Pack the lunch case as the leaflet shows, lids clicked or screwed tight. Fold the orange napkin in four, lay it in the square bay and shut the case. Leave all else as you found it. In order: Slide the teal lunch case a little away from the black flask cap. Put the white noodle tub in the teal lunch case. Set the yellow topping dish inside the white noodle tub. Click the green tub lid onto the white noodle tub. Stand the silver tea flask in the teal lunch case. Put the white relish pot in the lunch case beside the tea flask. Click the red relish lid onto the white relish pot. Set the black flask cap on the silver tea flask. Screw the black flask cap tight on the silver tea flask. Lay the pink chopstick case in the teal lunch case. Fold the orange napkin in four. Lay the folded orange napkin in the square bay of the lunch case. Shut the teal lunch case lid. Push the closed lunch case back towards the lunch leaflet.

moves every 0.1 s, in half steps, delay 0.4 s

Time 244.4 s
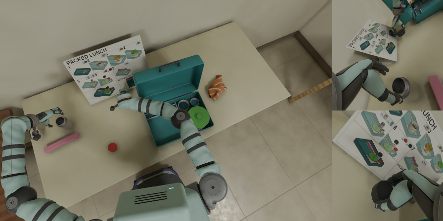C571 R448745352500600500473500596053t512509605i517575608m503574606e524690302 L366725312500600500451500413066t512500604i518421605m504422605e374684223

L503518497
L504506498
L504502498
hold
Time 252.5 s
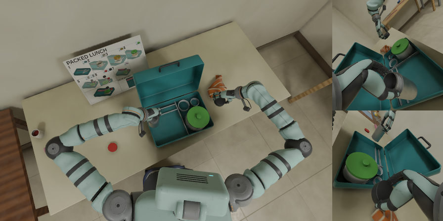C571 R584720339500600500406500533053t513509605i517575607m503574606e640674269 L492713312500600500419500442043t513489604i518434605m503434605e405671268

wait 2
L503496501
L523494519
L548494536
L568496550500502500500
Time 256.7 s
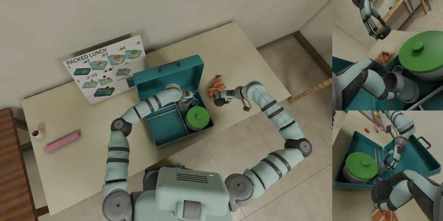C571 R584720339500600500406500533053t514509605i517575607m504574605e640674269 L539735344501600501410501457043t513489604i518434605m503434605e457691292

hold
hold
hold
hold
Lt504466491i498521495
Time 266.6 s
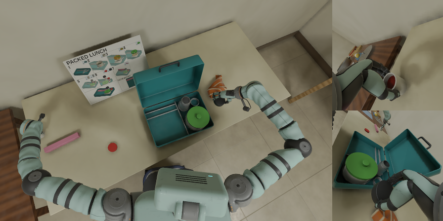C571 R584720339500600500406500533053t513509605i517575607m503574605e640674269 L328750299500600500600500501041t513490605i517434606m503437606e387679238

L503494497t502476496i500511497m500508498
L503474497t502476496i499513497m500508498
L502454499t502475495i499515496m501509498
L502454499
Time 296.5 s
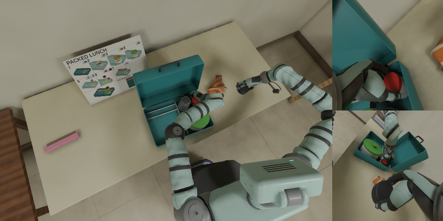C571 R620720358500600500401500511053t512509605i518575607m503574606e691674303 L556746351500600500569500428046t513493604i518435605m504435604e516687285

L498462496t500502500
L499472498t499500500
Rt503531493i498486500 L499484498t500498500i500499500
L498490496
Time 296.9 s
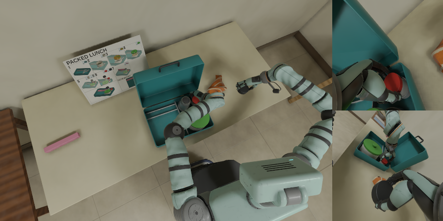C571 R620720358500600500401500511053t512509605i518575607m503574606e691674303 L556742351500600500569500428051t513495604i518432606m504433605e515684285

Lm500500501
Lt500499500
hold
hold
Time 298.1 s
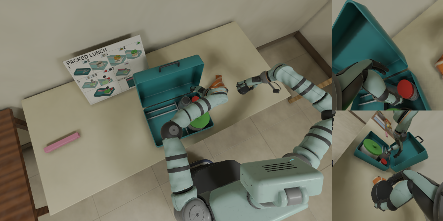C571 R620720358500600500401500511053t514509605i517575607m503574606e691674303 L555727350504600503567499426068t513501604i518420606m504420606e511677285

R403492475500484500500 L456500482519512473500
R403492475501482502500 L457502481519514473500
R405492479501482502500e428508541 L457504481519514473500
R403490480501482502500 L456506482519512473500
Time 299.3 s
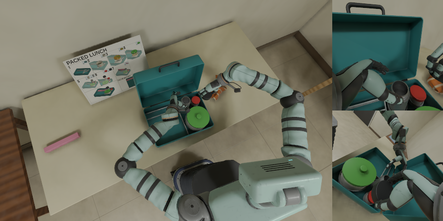C571 R563717347500600499404500472053t513509605i517575607m504574605e652679323 L530725341565569532543501410070t513502604i518420606m504420606e464695251

R458530494503486501500e439514489 L475508487515506479500
R488532496501494502500e475514493 L485504489512504486500
R502522499e490514498 L495500493505502491500
R504510498 L501498497502500495500
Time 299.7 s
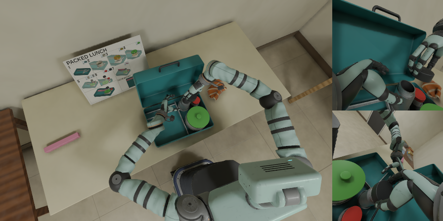C571 R540719344501600499412500452053t513509605i517575607m504574605e623682323 L520727337581546536537507407070t513502604i518420606m504420606e458702235

R502504499503500501500 L501498497
hold
L501498497
hold
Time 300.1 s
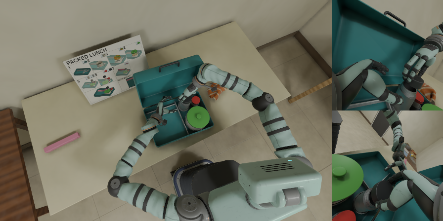C571 R538724344500600500414500450053t513509605i517575607m504574605e620684322 L518728336585538537536509407070t513502604i518420606m504420606e458703232

hold
hold
hold
R506496498 L506496498
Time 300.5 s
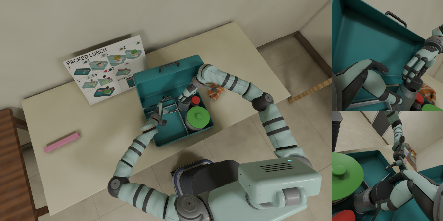C571 R538725344500600501414500449053t513509605i517575607m504574605e620684322 L517728336585537537536509407070t513502604i518420606m504420606e457703232

R507496497 L508496499
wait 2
R504498498
hold
R504498498
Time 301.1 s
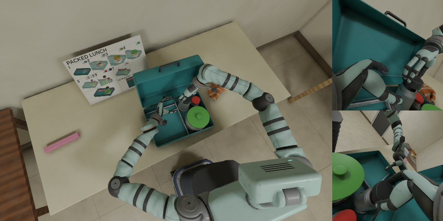C571 R538725344500600501414500449053t513509605i517575607m504574605e621684323 L518728336585538537536509407070t513502604i518420606m504420606e458703232

R504502498
R506506500
R506506500498500501500
R506506500
R506506498
R504504498
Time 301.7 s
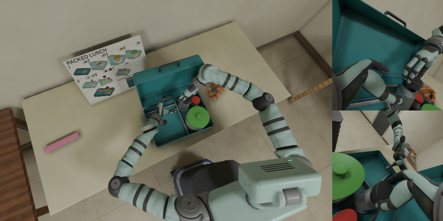C571 R538725344500600501414500450053t513509605i517575607m504574605e621684323 L518728336585538537536509407070t513502604i518420606m504420606e458703232

R504504498
R503506497
R503508497
R501508497i500486500m501482497
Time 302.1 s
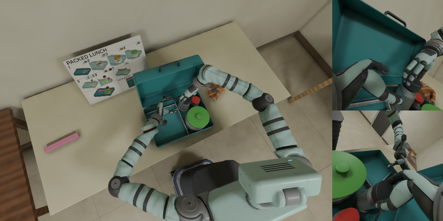C571 R539728345500600500414499450053t513509605i517575607m504574605e621686323 L518728336585538537536509407070t513502604i518420606m504420606e458703232

R502508499
R504508498
R503504497
R503502497
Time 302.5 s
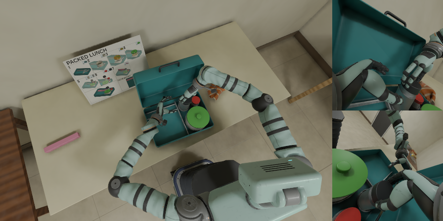C571 R539729345500600500414499449053t513509605i517575607m504574605e622687323 L518728336585538537536509407070t513502604i518420606m504420606e458703232

hold
hold
L520514507
L537532515
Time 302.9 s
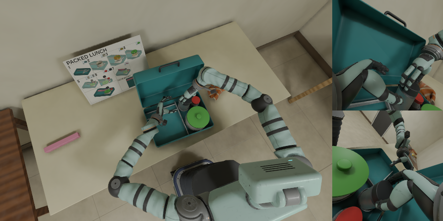C571 R539731345500600500414500450053t513509604i518575607m504574606e621688323 L518728336585538537536509407070t513502604i518420606m504420606e458703232

L544538518
L544536518
L539532516501500502500
L534524514
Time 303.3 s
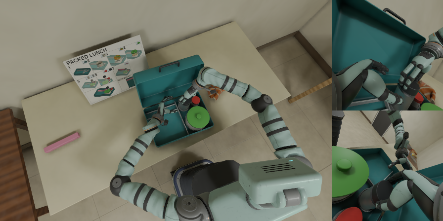C571 R539731344500600500414500450053t512509604i518575607m504574606e621688322 L520731337585537537536509407070t513502604i518420606m504420606e459706233

L533520512
Rt502531493 L532516510
L531514511
L528512510
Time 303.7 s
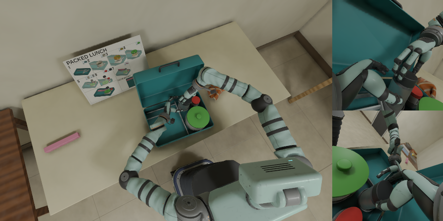C571 R539731345500600500414500450053t512509604i518575607m504574606e621688323 L530740342585538536535510407070t513502604i518420606m504420606e467719239

L518506506
hold
hold
hold
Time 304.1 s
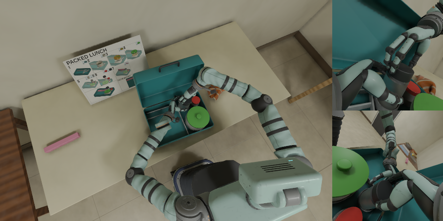C571 R539731345500600500414500450053t512509604i518575607m504574606e621688323 L537744344585538536535510407070t513502604i518420606m504420606e473726242

hold
L499498498m499499499
hold
L500498500
Rt503531493m500481496
Lm499497500
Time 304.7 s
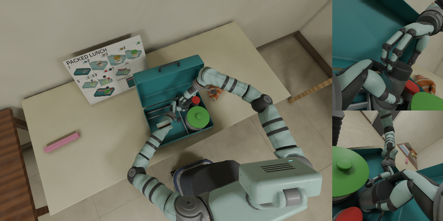C571 R539731345500600500414500450053t512509604i518575607m504574606e621688322 L537744344585538537536510407070t513502604i518420606m504420605e473726242

hold
Lt500494500i500504500m499505500
hold
Li500504500m499505500
Lt499500500i500504500m500505500
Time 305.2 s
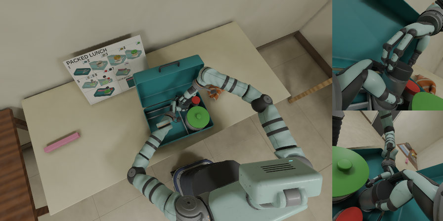C571 R539731345500600500414500450053t513509604i517575607m503574606e621688322 L537744345585538537536510407069t513502604i518420606m504421605e473726242

Li500504500m500505500
Li500504500m500505500
Li500504500m500505500
Lt500499500i500504500m501500500
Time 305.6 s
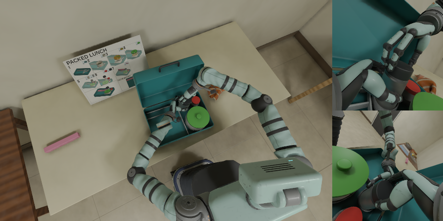C571 R539731345500600500414500450053t514509604i517575607m503574605e621688322 L537744345585538537536510407062t513498604i518423606m503425605e473726242

Lt500498500i500499500
Lt501485500i500507499m500504499
Lt501472498i499516498m500509498
Lt502463494i499522496m500513497
R502502499500522500500 Lm500512498
R502502499500560500500 Lt502463493i500523496m500514498
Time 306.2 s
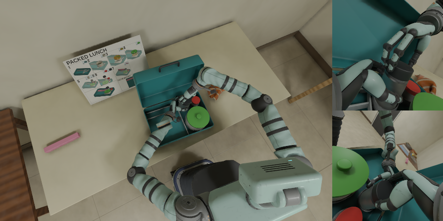C571 R539731345500600500414500449053t514509604i517575607m503574605e621688323 L537744345585538537536510407058t513499604i518428606m504430605e473726242

R504502498500586500500
R504502498501592502500t500532493 Lt502464493
R502502499501592502500e522436502
R502502499501594502500
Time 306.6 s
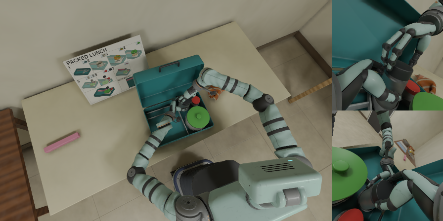C571 R539732345500600500408500462053t514509604i517575607m503574605e623688323 L537744345585538536536510407054t513496605i517429605m503431605e473726242

R502502499500594500500
R500502500500594500500
R501502502501596502500
R503502503503596501500
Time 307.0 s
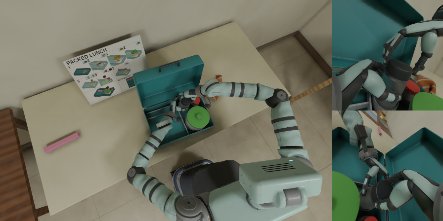C571 R539732344501600501408500539053t514509605i518575607m503574605e632673324 L537744345585538536536510407053t513496605i518429605m503431605e473726242

R503502503502594499500
R503502503504594498500t499532493m501483497
R503502503504596498500
R504502505504596498500
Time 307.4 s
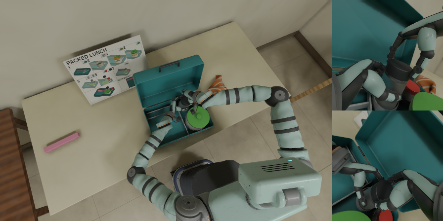C571 R539732344500600499449501586053t514509605i518574607m503574605e625667322 L537744345585538536535510407053t513496605i518429605m503431605e473726242

R506500504504572498500
R507500501504534498500
R507500501
hold
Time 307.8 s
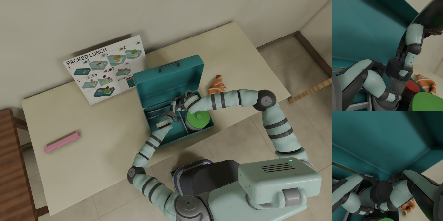C571 R538732345500600499518501598053t514508605i518574607m503573605e607662316 L537744345585538536536510407053t513496605i518429605m503431605e473726243

hold
Rt499518498i499494500m501492499
Rt501500500i500499500m500499500
Rt500499500i500501500m500501500
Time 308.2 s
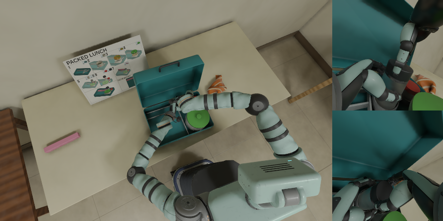C571 R538732345500600500541500591053t513508605i518573607m503573605e599663311 L537744345585538536535510407053t513496605i518429605m503431605e473726243

R506498500502494499500t500499500i500502500m500502500
R506498498500462500500t499500500i500503500m500503500
R506498498500426500500t499499500i500503500m500503500e564500534
R506496498500410500500t499493500i500508499m500505500
R505496496500406500500t499492500i500509499
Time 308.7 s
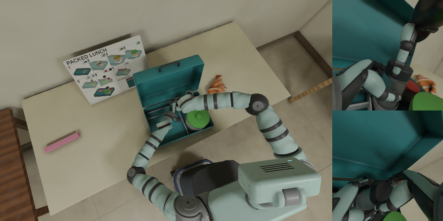C571 R538732345500600500540500591057t514504605i518574607m504574605e599662311 L537744345585538536536510407053t513496605i518429605m503431605e473726242

R505498496500406500500t499495500
R506498498499406503500t500499500
R507496497499406503500t500502500i500501500e569532519
R508496499499406503500i500499500
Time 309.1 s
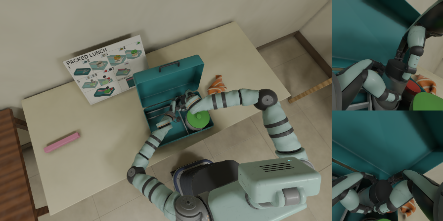C571 R539732345501600500495500600064t513502605i518579607m504577606e611662317 L537744345585538537536510407053t513496605i518429605m503431605e473726242

R506496500499406503500i500499499
R504496500499406503500i500498500
R505496502498406501500i500497500
R505498502498406501500i500498500
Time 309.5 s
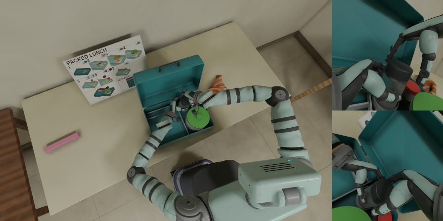C571 R540732344501600500424500565072t513498605i518584606m504580605e631670323 L537744345585538537536510407053t513496605i518430605m503431605e473726242

R503498501499406503500
R502498499499412503500i500498500
R503498497501446502500i500498500
R503498497501482502500
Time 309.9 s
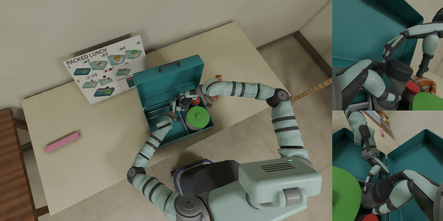C571 R540732345501600500400501508070t513498605i518582606m503581605e633679324 L537744345585538537536510407053t513496605i518430605m503431605e473726242

hold
hold
Rt500502500m500500499
Rt500505500i501500500m500500499
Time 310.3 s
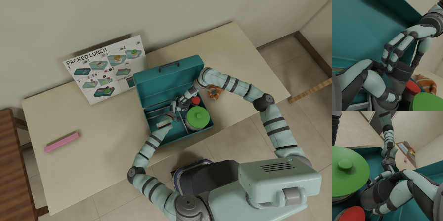C571 R540732345499600500413499451070t513498605i518581605m503581605e624688323 L537744345585538537536510407053t513496605i518430605m503431605e473726242

Ri501500500m500501500
Rt500504500i500499500m500500501
Rt500504500i499500500
Rt500504500
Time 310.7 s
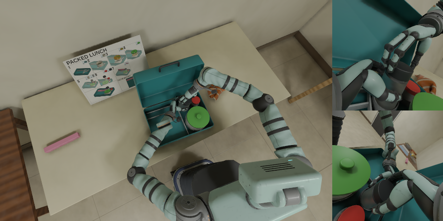C571 R540732345499600500414499450068t513500605i518581605m503581605e623688323 L537744345585538537536510407053t513496605i518430605m503431605e473726242

Rt500504500m500500499
Rt500504500i500499500
Rt500504500
Rt499504500
Rt499504500m500500501
hold
Rt500503500
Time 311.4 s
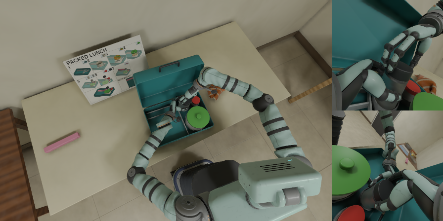C571 R541732345499600500414499450060t513509605i517581605m503582605e623688323 L537744345585538537536510407053t513496605i518430605m503431605e473726242

Rt500504500i500494501m500497500
Rt501517497i500485501m500492500
Rt502529492i500477500m500488499 Lt501464493m501514497
R503496497500506500500t503532490i499476499m500488499
R503496497501540497500t503532490i499475498m501486499
R501496497501576497500t503532490i498474498
R502496495500592500500i498475498e551452507
R502498495501594502500
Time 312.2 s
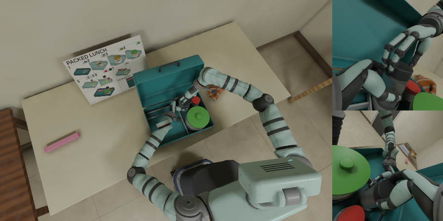C571 R540732345499600500414499450054t513513605i518579605m503580605e623688323 L537744345585538537536510407053t513496605i518430605m503431605e473726242

R500498496501594502500
R501498497500594500500
R499498498500592500500
R499498498502594499500
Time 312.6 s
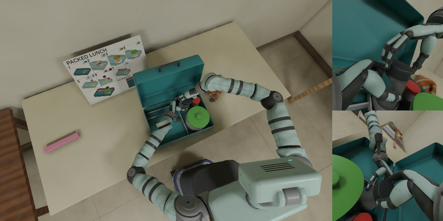C571 R540732344500600500400500505053t514514605i519578605m503580605e634678325 L537744345585538536536509407053t513496605i518429605m504431605e473726242

R498498501502596499500t500533489
R498498501500594500500
R498498501500594500500e408476467
R499500503501594497500
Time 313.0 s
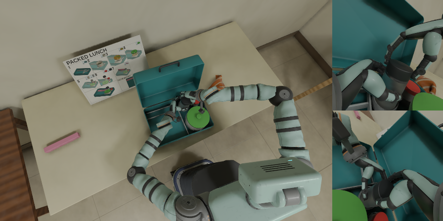C571 R540732343500600500422500562053t515514605i519578605m503579605e630668323 L537744345585538536536509407053t513496605i518429605m504431605e473726242

R499500503501594497500
R501498502502588499500
R503498501502552499500
R504498500502516499500
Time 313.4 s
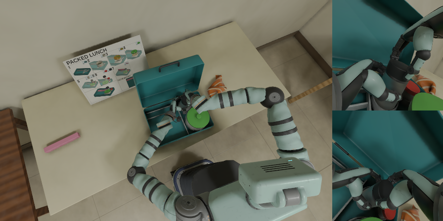C571 R539732344500600500484500599053t514513605i519577605m503579605e613661318 L537744345585538536536509407053t513496605i518429605m504431605e473726243

hold
hold
R505498502t500527493i498483499m501492499
R507496506t500509499i499495500m500497500
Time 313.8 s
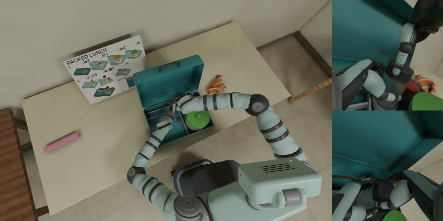C571 R538732344500600500541500591053t514512605i519576605m503578605e597661310 L537744345585538536535510407053t513496605i519430605m504431605e473726243

R507496506t501500500i500501500m500501500
R505496502500494500500t501500500i500502500m500502500
R504498500500460500500t500501500i500503500m500503500
R504498498500422500500t499501500i500503500m500504500
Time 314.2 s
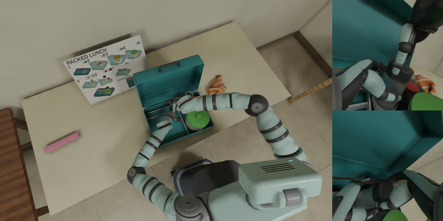C571 R538732344500600500542500591053t514511605i519576605m503578605e597661309 L537744345585538536535510407053t513496605i519430605m504431605e473726243

R504498498499408503500t498498500i500506500m500506500
R504498498499406503500t497490499i500506500m500508500
R503498497499404503500t497490499i499504500m500504500e584526534
R502496495499402503500i499500500m500500499
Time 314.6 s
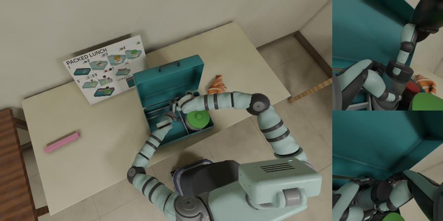C571 R538732345501600500530500595060t515506605i519578605m503579605e601660311 L537744345585538536536510407053t513496605i518430605m504431605e473726243

R502496495499402503500t499499500i499497500m500497500
R505496496499404503500t500502501i500496500m500496500
R504494498499404503500m500496500
R502494499499404503500m500496500
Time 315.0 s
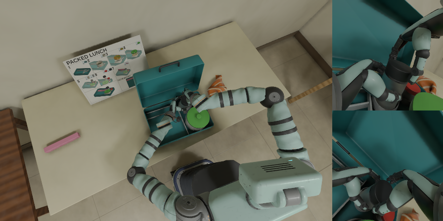C571 R539732345501600500461500592075t513498604i519584605m503587606e619663320 L537744345585538537536509407053t513496605i518430605m504431605e473726242

R502496499500404504500t500501500
R502496499500404504500m500499500
R503494501499406503500
R502496499499414503500
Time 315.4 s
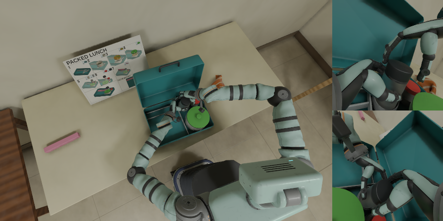C571 R539732344502600500410502543072t512497605i518580605m503582605e631671324 L537744345585538537536510407053t513496605i518430605m504431605e473726242

R501496497499446503500
R503496497
R503496497500498500500
hold
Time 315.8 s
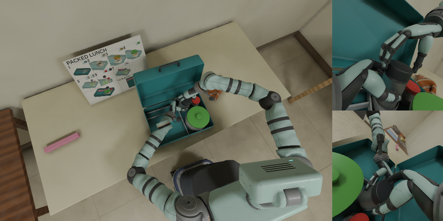C571 R539732345501600500407501464069t513498605i518580605m503580605e623687323 L537744345585538537536510407053t513496605i518430605m504431605e473726242

hold
hold
hold
Rt500505500i500495500m500495500
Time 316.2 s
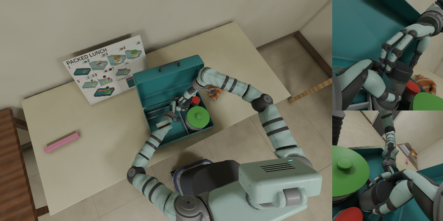C571 R539732344500600500414500449069t513498605i518580605m503580605e621687322 L537744345585538536536510407053t513496605i518430605m504431605e473726242

hold
Ri500495500m500495500
Rt500504500i500495500m500495500
Rt500504500i500495500m500495500
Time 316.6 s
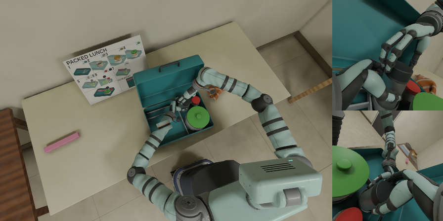C571 R539732344500600500414500449069t513498605i518580605m503580605e621687322 L537744345585538536536510407053t512496605i518430605m504431605e473726242

R504498498t500504500i500501500m500501500
Rt500505500i500497500m500498500
Rt501518499i499488500m500493499
Rt502529495i499478497m500487498
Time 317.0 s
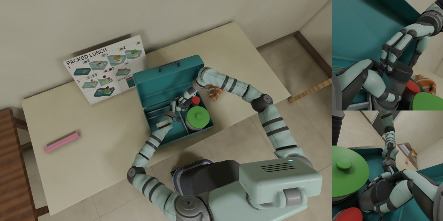C571 R539732344500600500414500449058t513504605i518574605m503574605e621687322 L537744345585538536536510407053t513496605i518430605m504431605e473726242

Rt502533493i499476497m500486498
R502496499500522500500t503534492i499475496m501485498
R502496499502560499500 Lt503464493m500514496
R504498498502586499500t502534492e557460511
R504498498501594502500
R504498498501594502500
